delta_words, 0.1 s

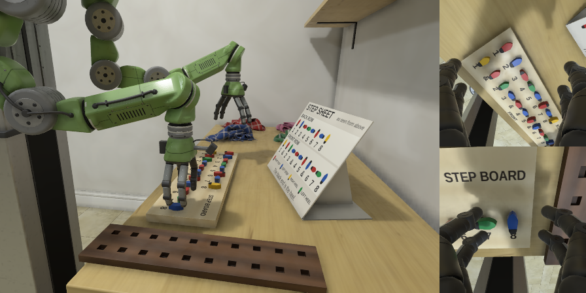R -93 304 647, 0 100 0, -16 0 -99, 74, tips 19 -46 147, 18 45 147, -18 44 147, -18 -44 147. L 53 191 1115, 0 100 0, 74 0 -68, 126, tips 18 74 147, 18 -74 147, -18 -74 147, -18 74 147. Base. Camera 379, 0 27 96, 100 -1 0

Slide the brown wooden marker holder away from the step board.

R right 36 up 9 near 13 tipaway 0 open 32t500484500i500519500m500519500r500482500 L right 0 B500500500
